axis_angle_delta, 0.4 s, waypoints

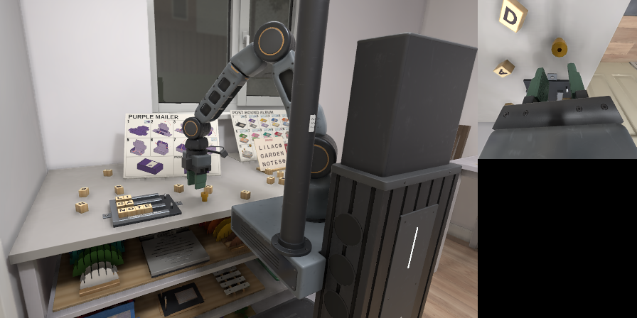R 342 245 810, -1 2 -100, -98 -22 0, 35. Base. Camera -454 525 1119, 85 -47 -26, -48 -88 3

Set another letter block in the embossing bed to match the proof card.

position: 3.4 -14.6 0.0; rotation: -0.02 -0.02 1.00 11.8
base: 0.0 0.0 0.0
